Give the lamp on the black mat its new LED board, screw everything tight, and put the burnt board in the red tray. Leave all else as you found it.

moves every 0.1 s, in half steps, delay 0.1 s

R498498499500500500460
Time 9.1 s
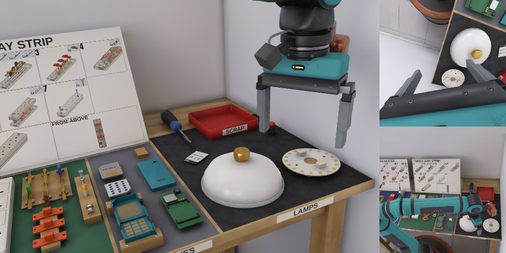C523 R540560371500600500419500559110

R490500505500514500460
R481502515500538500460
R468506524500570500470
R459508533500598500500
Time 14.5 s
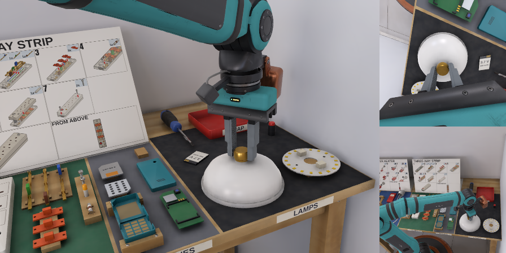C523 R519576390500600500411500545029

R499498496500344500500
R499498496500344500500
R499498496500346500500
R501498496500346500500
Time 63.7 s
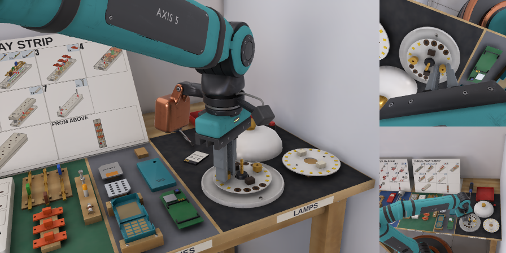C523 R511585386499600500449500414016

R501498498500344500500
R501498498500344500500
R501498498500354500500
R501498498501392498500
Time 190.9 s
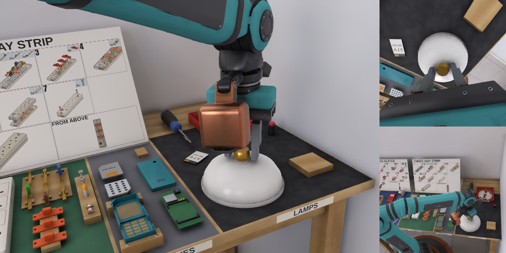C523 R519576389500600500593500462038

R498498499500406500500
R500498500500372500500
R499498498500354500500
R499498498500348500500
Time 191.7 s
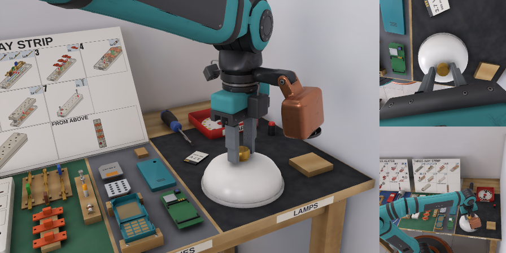C523 R519576389499600499561501579037

R500498500502346501500
R499498498502346501500
R499498498502346501500
R499498498502346499500
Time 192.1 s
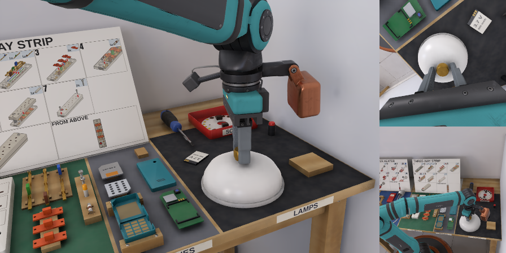C523 R519576389500600499482501598037

R499498498502346499500
R501498498500346500500
R501498498500346500500
R500498500500346500500
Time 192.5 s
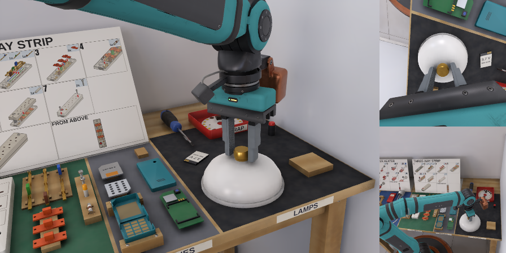C523 R519576389500600500415500553037

R498498499500346500500
R498498499500346500500
R499498498500346500500
R501498498499346502500
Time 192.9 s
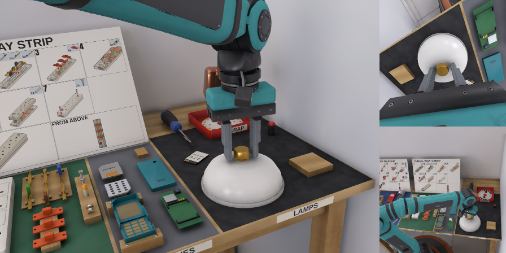C523 R519576389501600500404501473037

R501498498499346502500
R500498500499346502500
R498498499500346500500
R498498499500346500500
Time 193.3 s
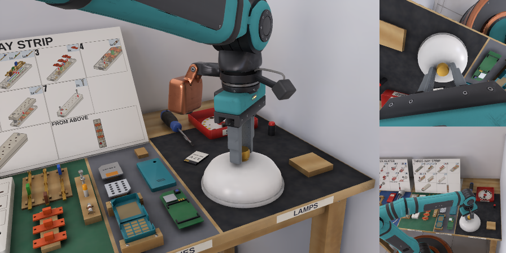C523 R519576389500600500455500411037

R499498498500346500500
R499498498500346500500
R498498499500352500500
R498498499500392500500
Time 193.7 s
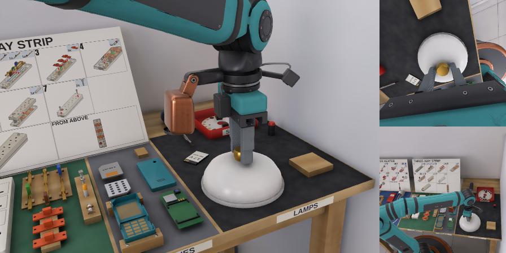C523 R519576389500600500536500407037

R500498500500436500500
hold
R501498498500492500474
R499498498
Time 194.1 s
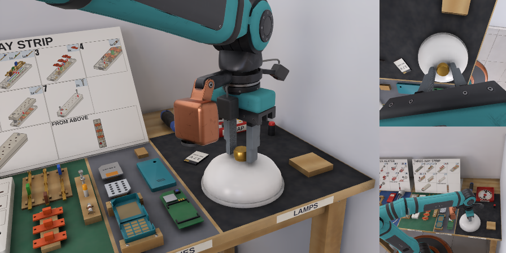C523 R519576389500600500567501426037

hold
hold
R498498499500508500500
R498498499500546500500
R498498499500592500500
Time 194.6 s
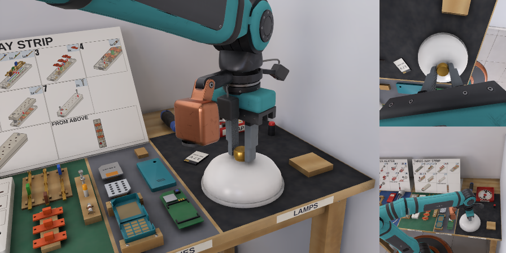C523 R519576389500600500567501426029

R498498499500628500500
R499498498500644500500
R499498498500650500500
R499498498500652500500
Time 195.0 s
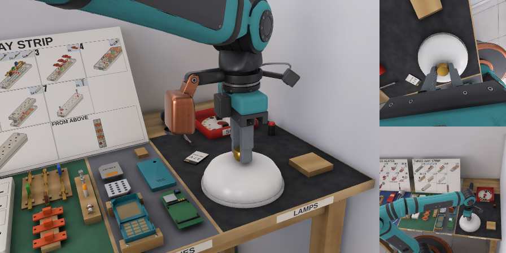C523 R519577389500600500517500401029

R499498498500654500500
R498498499500654500500
R498498499500654500500
R498498499500654500500
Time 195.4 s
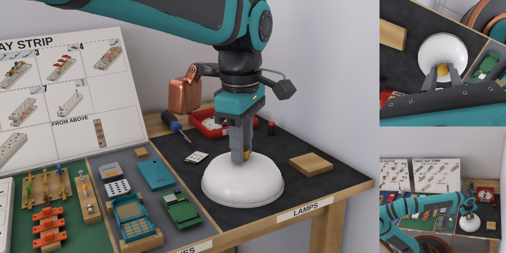C523 R519577389500600500439500421029

R499498498500654500500
R499498498500654500500
R499498498500654500500
R499498498500654500500
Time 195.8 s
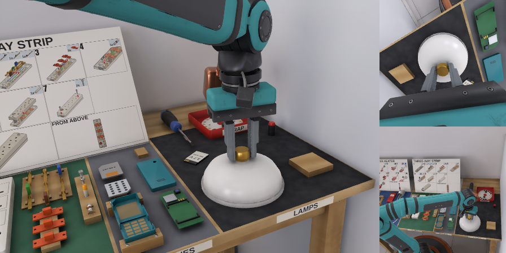C523 R519577389500600500400500492029

R499498498500654500500
R499498498500654500500
R498498499500654500500
R498498499500654500500
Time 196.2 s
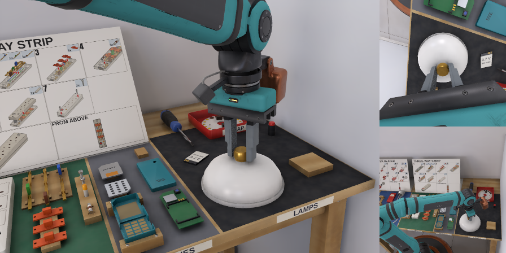C523 R519577389500600500427501569029

R498498499500654500500
R499498498500654500500
R499498498500654500500
R499498498500654500500
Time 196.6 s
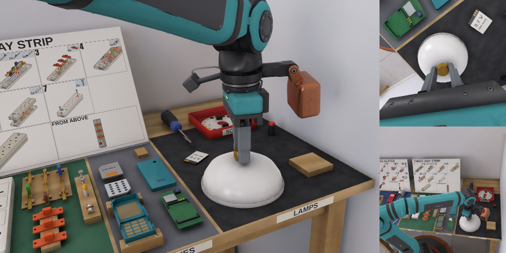C523 R519577389500600499502501600029

R498498499500654500500
R498498499500654500500
R498498499500654500500
R498498499500654500500
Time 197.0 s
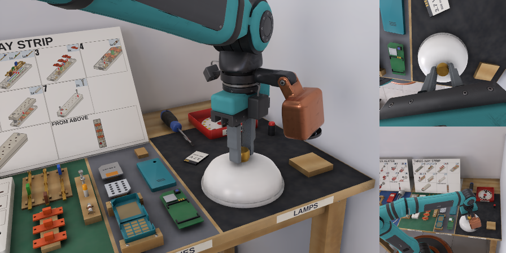C523 R519577389500600500576501565029

R498498499500654500500
R499498498500648500500
R499498498500608500500
R499498498500564500500
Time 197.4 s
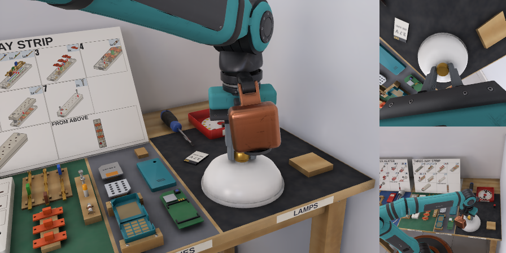C523 R519577389499600500599501488029

hold
hold
hold
hold
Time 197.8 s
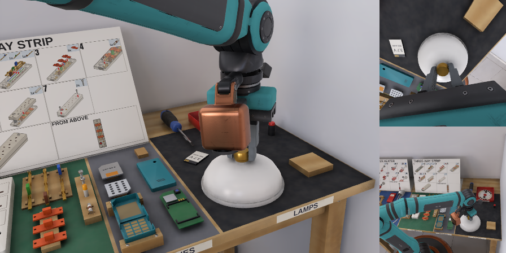C523 R519577389500600500592501461029

R498498499500496500510
R498498499500488500509
R498498499500450500500
R499498498500410500500
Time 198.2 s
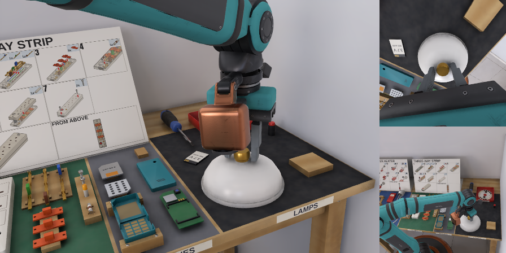C523 R519577389500600500593501463038

R499498498500378500500
R499498498501362498500
R498498499501356498500
R498498499501354498500
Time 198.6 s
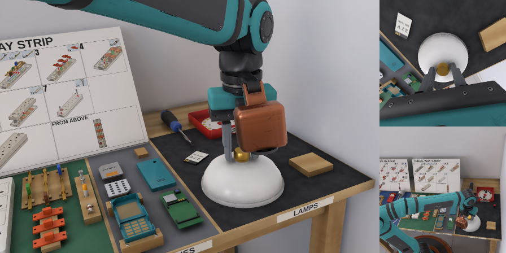C523 R519577389499600500599501516038

R500498500500354500500
R501498498500360500500
R501498498500398500500
R499498498500440500500
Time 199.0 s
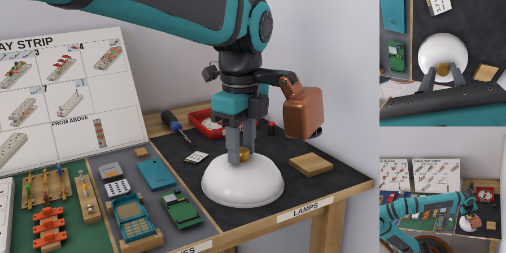C523 R519577389500600500559501581038

hold
R498498499500492500474
hold
hold
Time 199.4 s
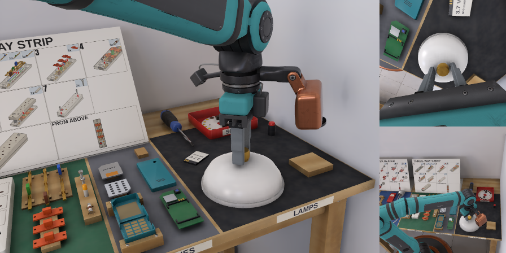C523 R519577389500600499536501593030

hold
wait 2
R499498498501544498500
R499498498501588498500
R499498498501626498500
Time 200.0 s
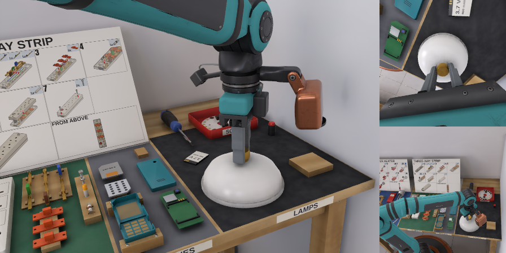C523 R519577389500600499539501592028

R499498498501640498500
R499498498501646498500
R499498498501648498500
R499498498500648500500
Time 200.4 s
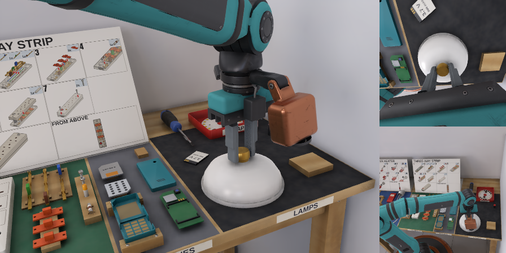C523 R519577389499600500593501536028

R499498498500642500500
R499498498500604500500
R499498498500562500500
hold
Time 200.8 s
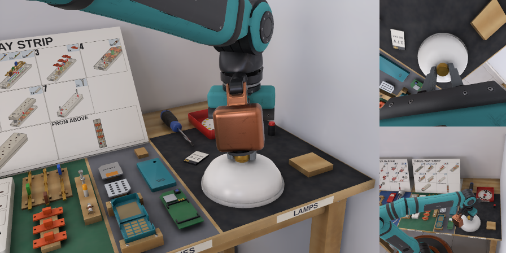C523 R519577389500600500596500474029

R498498499
hold
hold
R498498499500504500510
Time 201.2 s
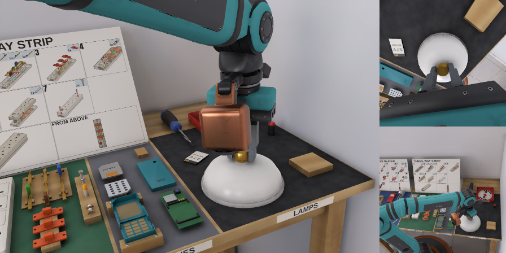C523 R519577389500600500593500463028

R498498499500502500509
hold
hold
R499496498500502500540
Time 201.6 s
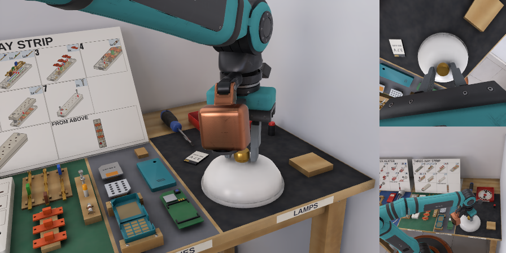C523 R519577389500600500593500462037

R499486498500502500540
R499470498500500500539
R499444498
R500422500
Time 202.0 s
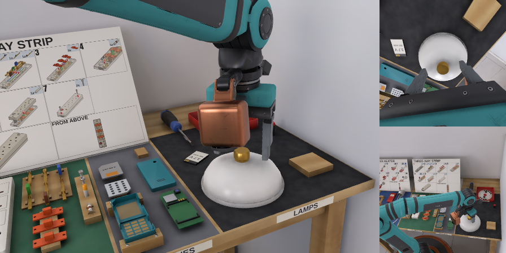C523 R519574389500600500592500462080

R500408500
R500406500
R499422498
R499442498
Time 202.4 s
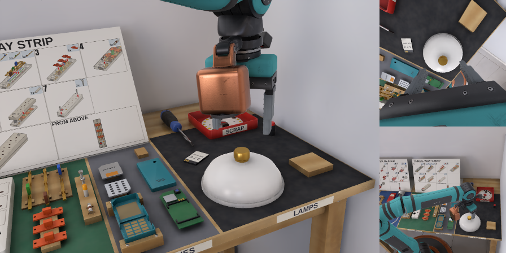C523 R519560389500600500592500462080

R499466498
R499482498
hold
hold
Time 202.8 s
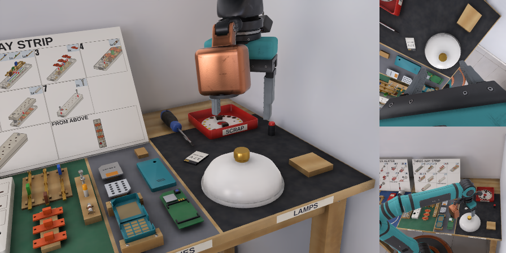C523 R519556389500600500592500462080

hold
hold
hold
hold
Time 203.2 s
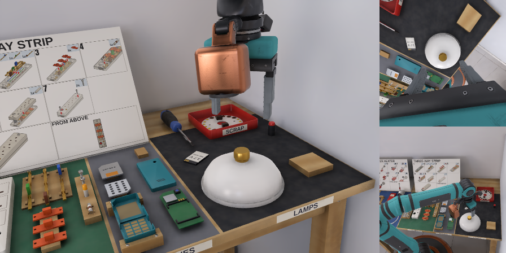C523 R519556389500600500592500462080

hold
hold
hold
hold
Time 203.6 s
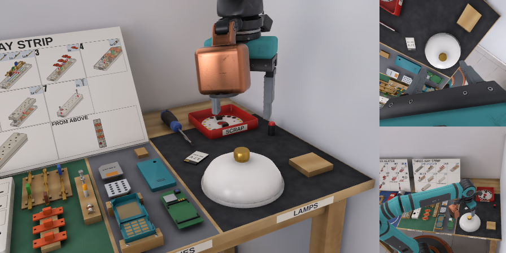C523 R519556389500600500592500462080

done
